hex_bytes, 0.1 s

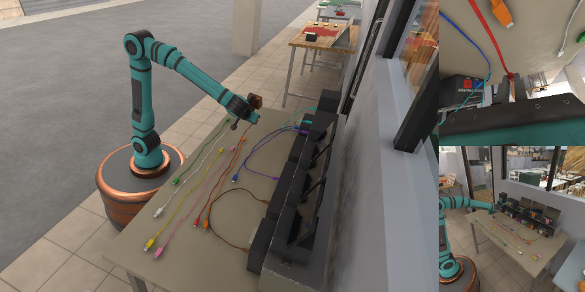R 187 693 1149, 46 68 57, -78 0 63, 11. Camera 783, 1 60 80, 100 -1 0

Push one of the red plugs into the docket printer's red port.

7707EC7DF8AB8038A2FFF
